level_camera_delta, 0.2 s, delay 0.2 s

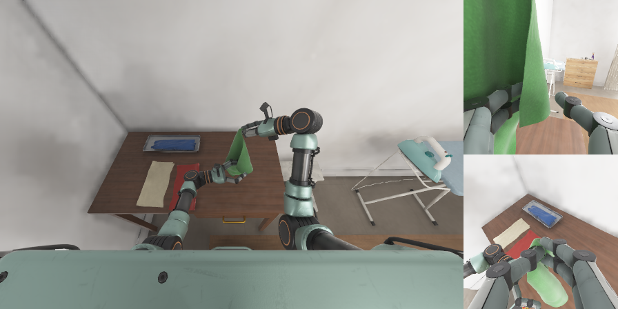R 49 446 423, -68 60 42, 63 20 75, 0, tips 0 -3 145, 12 7 148, -12 6 146. L 48 642 363, 97 0 24, 24 -1 -97, 38, tips 0 28 145, 12 -27 146, -12 -27 146. Base. Head 0 55. Camera 1693, 0 82 57, 100 0 0

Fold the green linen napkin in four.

R500500500t500512494i500487494m500491496 L502498501500503500492t500496500i500504500m500504500 B500500500 E500500
